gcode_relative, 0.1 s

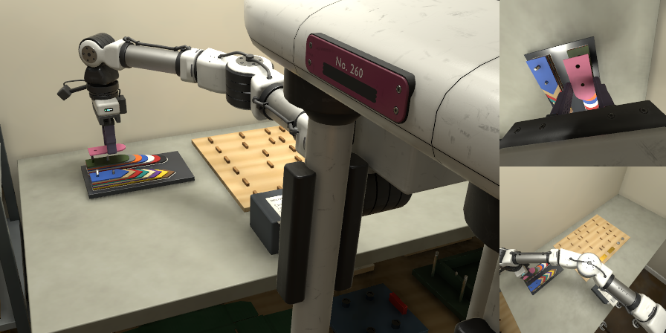R 866 272 74, -1 0 -100, 100 -2 -1, 39. Base. Camera -343 438 620, 82 -35 -45, -39 -92 1

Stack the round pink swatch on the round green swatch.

G91 G1 X0.6 Y2.0 Z-1.0 A0.0 B0.0 C0.0 S29.0
